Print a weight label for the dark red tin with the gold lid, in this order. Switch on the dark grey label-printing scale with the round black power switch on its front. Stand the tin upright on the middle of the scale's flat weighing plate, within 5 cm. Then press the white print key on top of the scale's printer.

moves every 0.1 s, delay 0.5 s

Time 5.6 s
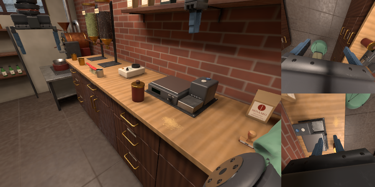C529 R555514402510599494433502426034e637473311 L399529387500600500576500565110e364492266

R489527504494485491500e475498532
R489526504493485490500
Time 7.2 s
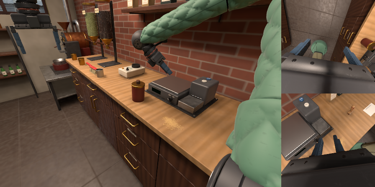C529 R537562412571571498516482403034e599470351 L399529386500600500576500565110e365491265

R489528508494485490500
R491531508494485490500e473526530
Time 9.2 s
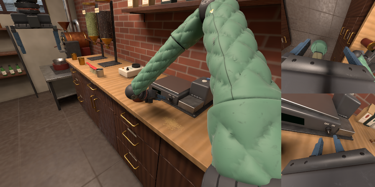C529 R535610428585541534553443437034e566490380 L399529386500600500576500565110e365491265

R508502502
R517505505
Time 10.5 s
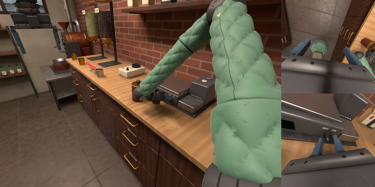C529 R547615432584541535554442438034e574493380 L399529386500600500576500565110e365491264

hold
R500498498505500504500
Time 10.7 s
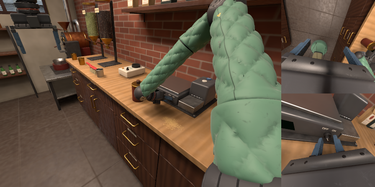C529 R547615432584541535554442438034e574493380 L399529386500600500576500565110e365491264

R500498499510500508500
R501498499514500512500
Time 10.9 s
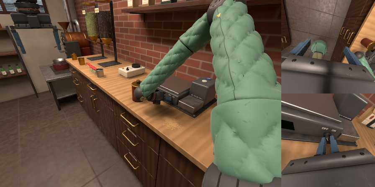C529 R547615432584541535554443438011e574493380 L399529386500600500576500565110e365491264

R501498499515500513500
R501498499515500513500
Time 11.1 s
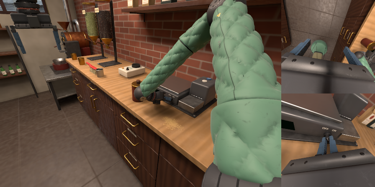C529 R547615432584541535554443438011e574493380 L399529386500600500576500565110e365491264

R500498499515500513500
R500498499515500514500
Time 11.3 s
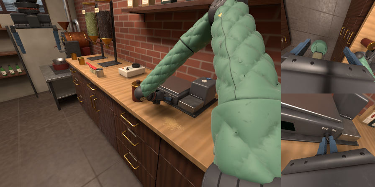C529 R547615432583543537556448435011e575493379 L399529386500600500576500565110e365491264

R500498499516500514500
R500498499516500514500
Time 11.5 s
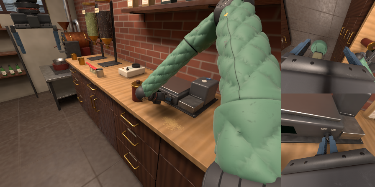C529 R547615432579546541560460430011e580493379 L399529386500600500576500565110e365491264

R500498499516500514500
R500498499515500513500
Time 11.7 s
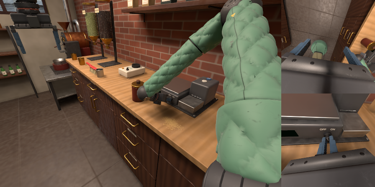C529 R547615433575548546563473427011e585494377 L399529386500600500576500565110e365491265

R500498499515500513500
R500498499515500513500
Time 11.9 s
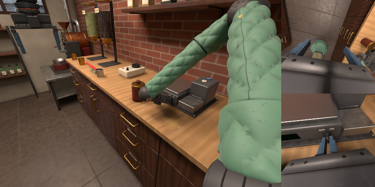C529 R547615433570549552565488425011e590495376 L399529386500600500576500565110e365491265

R500498499515499514500
R500498499515499513500
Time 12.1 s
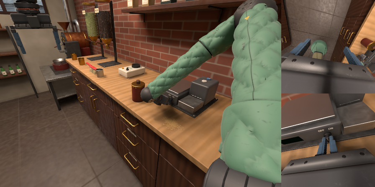C529 R547615433565550558565503424011e596497375 L399529386500600500576500565110e365491265

R500497499514500513500
R500497499512500510500
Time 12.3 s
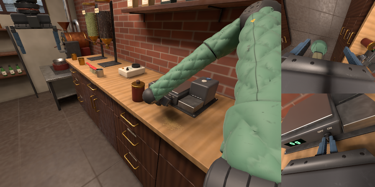C529 R546615433561549562564514425011e601500374 L399529386500600500576500565110e364491265

R500497499508500508517
R500497499505499504500
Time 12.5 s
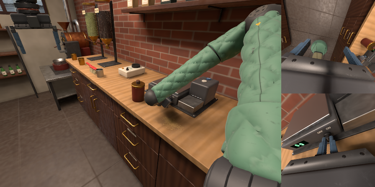C529 R546615433556547568562532428011e605502372 L399529386500600500576500565110e364491265

R500498499
hold
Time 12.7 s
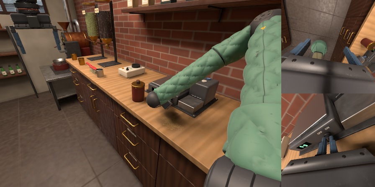C529 R546615433551544574558545432011e610506371 L399529386500600500576500565110e364491265

hold
hold
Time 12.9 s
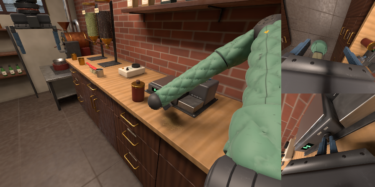C529 R546615433548542577555554436011e614509371 L399529386500600500576500565110e364491265

hold
hold
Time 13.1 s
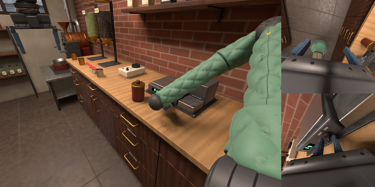C529 R546615433547541578553557438028e616511370 L399529386500600500576500565110e364491265

hold
R500497498
hold
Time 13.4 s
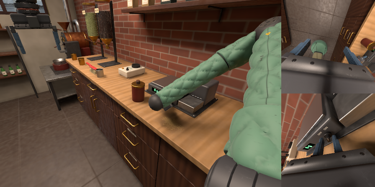C529 R546615433547541578554557438028e616511370 L399529386500600500576500565110e364491265

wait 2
R494496492497500497500
R486493485494500495500
R473486480492498492500
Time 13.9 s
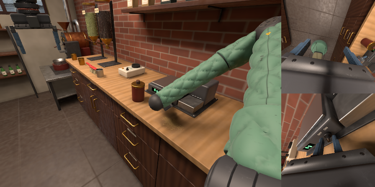C529 R546615433547541578554557438028e616511370 L399529386500600500576500565110e364491265

R462480481490495490540
R455473488490491489540
R453469497492488489540
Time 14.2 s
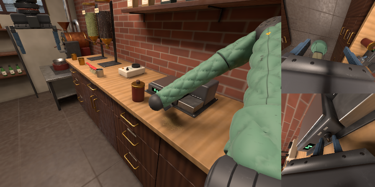C529 R546615433547541578554557438028e616511370 L399529386500600500576500565110e364491265

R452466501493486489540
R451466502493486490540
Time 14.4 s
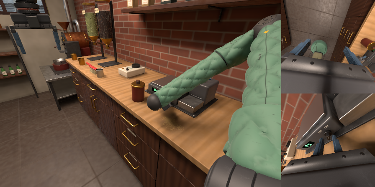C529 R543614430548542577556553436028e612509371 L399529386500600500576500565110e364491265

R451466501492486490524
R452467501492486490500e475489502
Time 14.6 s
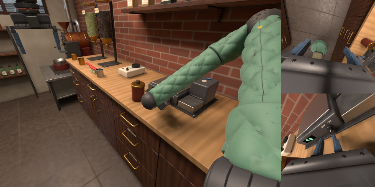C529 R536610426549544575561544434028e605504373 L399529386500600500576500565110e364491265

R450467502493485489500e480497505
R454474503493486490500e484508511
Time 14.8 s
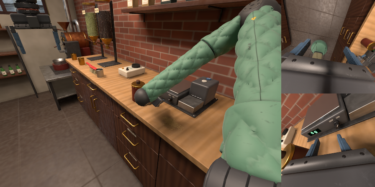C529 R526604425546545576570534437067e597497374 L399529386500600500576500565110e365491265

R462493508494488492500e479511515
R473515513495491494500e474514518
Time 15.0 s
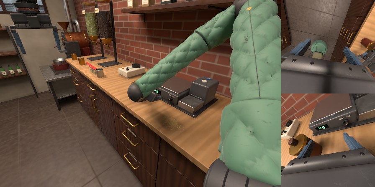C529 R516597426542545579579526444106e589490373 L399529386500600500576500565110e365491265

R487525512498495496500e476514517
R498521507e484513513
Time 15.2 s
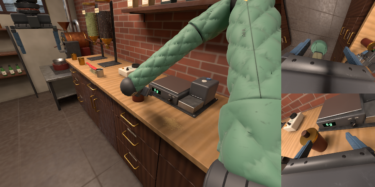C529 R508593426539547580584518449110e584485372 L399529386500600500576500565110e365491265

R502511502
R502503499
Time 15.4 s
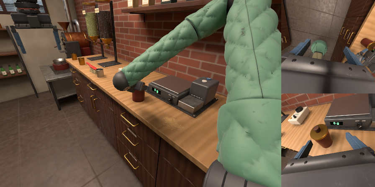C529 R496585427533548581591507459110e581486373 L399529387500600500576500565110e365491265

hold
hold
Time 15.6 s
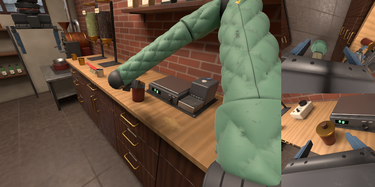C529 R489588430530550581594501465110e577488376 L399529387500600500576500565110e365491265

R502503506
R505508515
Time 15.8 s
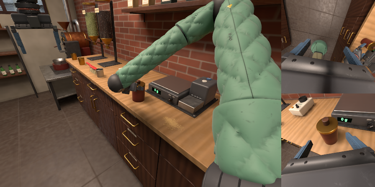C529 R489593432529550581594499466110e575490378 L400529386500600500576500565110e365491265

R509513523
R511514526
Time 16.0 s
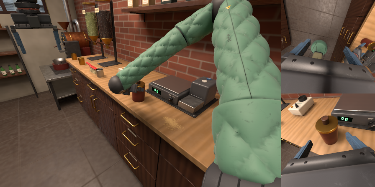C529 R489594432529550581594499467110e574490378 L400529386500600500576500565110e365491264

R512515527
R511514526
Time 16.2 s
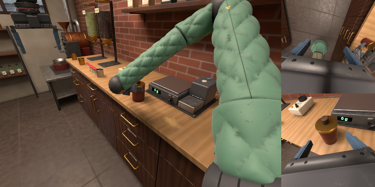C529 R489594432529550582594500467110e574491379 L399529386500600500576500565110e365491265

R508512522
R506509516
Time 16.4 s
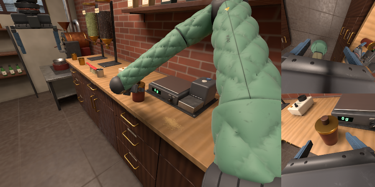C529 R490597435529550581594499467110e575492379 L399529387500600500576500565110e365491265

R504504508500500501500
hold
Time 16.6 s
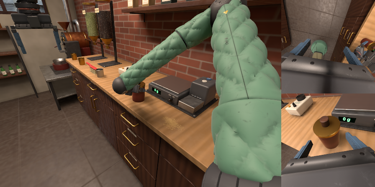C529 R492600441529550581594499466110e576494380 L400529386500600500576500565110e365491265

hold
R500498499501500500460
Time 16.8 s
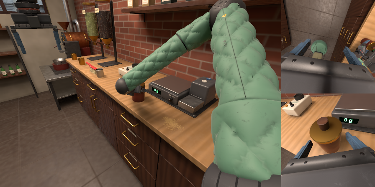C529 R494603447529550581594499466110e576497381 L400529386500600500576500565110e365491265

R500498499500500500460
R500498499500500500460
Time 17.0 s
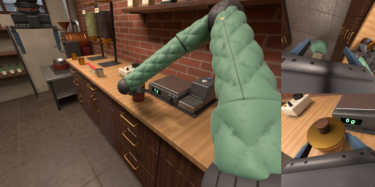C529 R496606451529550581594499466110e576498382 L399529386500600500576500565110e365491264

R500498499500500500460
R500498498500500500490
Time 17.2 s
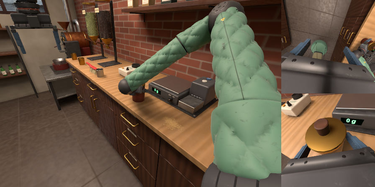C529 R496606452529551581594500466110e577499382 L399529386500600500576500565110e365491264

R500498498500500500490
R500498498500500500490
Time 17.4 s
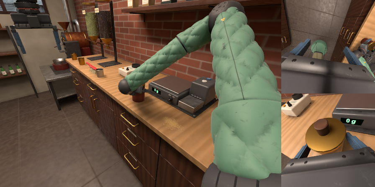C529 R496606452529550582594500466107e577499383 L399529386500600500576500565110e365491264

hold
hold
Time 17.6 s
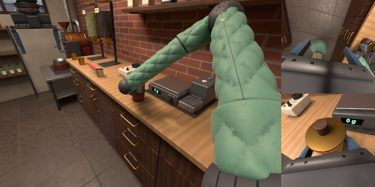C529 R496606452529550581594500466089e577499382 L399529386500600500576500565110e365491264

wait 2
R500488499e499502501
R500476499
R501461498
R501449498
R503443499
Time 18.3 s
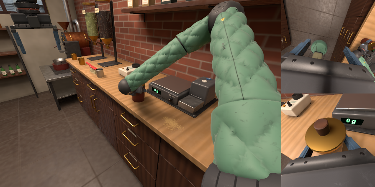C529 R496606452529550581594500466089e577499383 L399529386500600500576500565110e365491264

R508444501501502500500e513486487
R523455507501505500500e516495490
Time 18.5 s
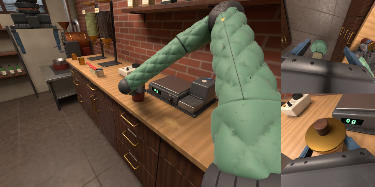C529 R496605452529550581594500466089e578499382 L399529386500600500576500565110e365491264

R538468514500509499500e520501492
R549484518500511500500e521508495
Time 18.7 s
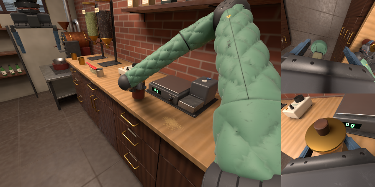C529 R496598452529551581594500467089e581496379 L399529386500600500576500565110e365491264

R553493518501512500500e519511498
R556498518501512500500
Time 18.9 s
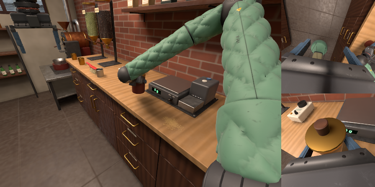C529 R497587452529551581594500467089e584491375 L399529386500600500576500565110e365491264

R555498518500512499500
R553498517500512499500
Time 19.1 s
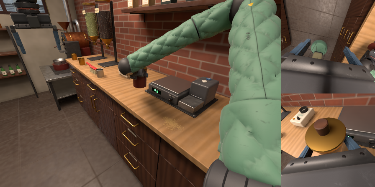C529 R500577454531550581593501464089e590489372 L399529386500600500576500565110e365491265

R554497518500513499500
R554497518501512500500
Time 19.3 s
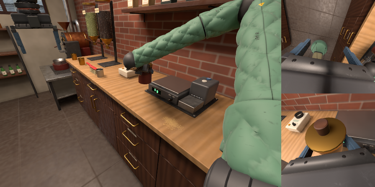C529 R507574457535551579591500459089e596490370 L399529387500600500576500565110e365491265

R554498518501512500500
R551501516501511500500
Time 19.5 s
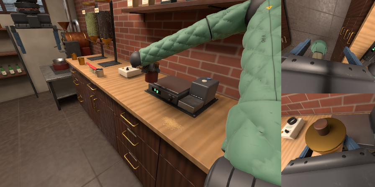C529 R519574461542551575587501451089e602493368 L399529386500600500576500565110e365491265

R546503514500510499500
R532508509500507499500
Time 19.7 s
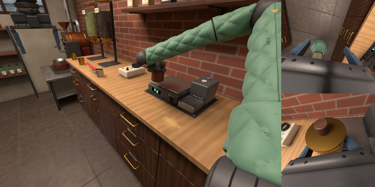C529 R533574466550551570582500442089e606495367 L399529386500600500576500565110e364491264

R518511505500505499500
R506508500
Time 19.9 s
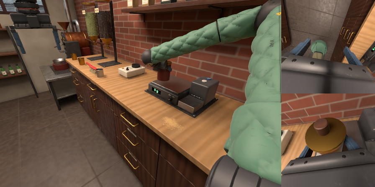C529 R544574470556551566576500435089e611497366 L399529386500600500576500565110e364491264

hold
hold
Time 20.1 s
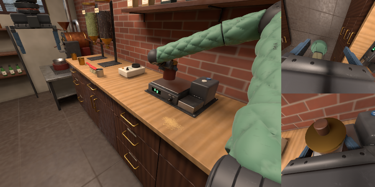C529 R555575474561551561570501429089e614500365 L399529386500600500576500565110e364491264

hold
R501503498
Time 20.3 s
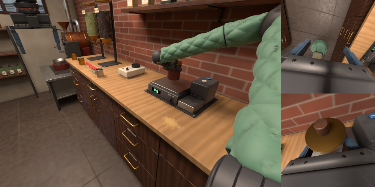C529 R562576477565551557566500425089e615502365 L399529386500600500576500565110e364491264

R501509498
R501511498
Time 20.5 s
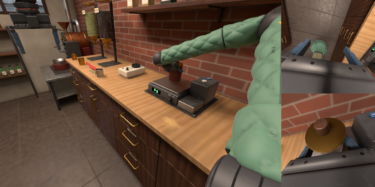C529 R564579478566550556565499424089e615503366 L399529386500600500576500565110e364491264

R500509498
R500505497
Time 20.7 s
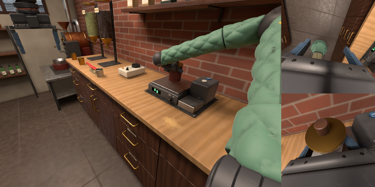C529 R564579477566550556565499424089e615503366 L399529386500600500576500565110e364491264

R500503497501500500521
hold
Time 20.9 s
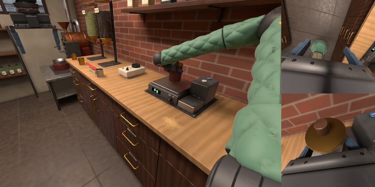C529 R564580477566550556565500424089e615503366 L399529386500600500576500565110e364491264

hold
hold
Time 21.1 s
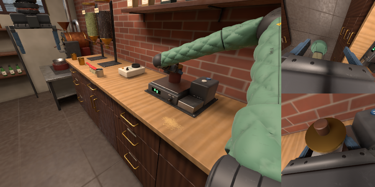C529 R564583477566550556565500424089e615504367 L399529386500600500576500565110e364491264

hold
hold
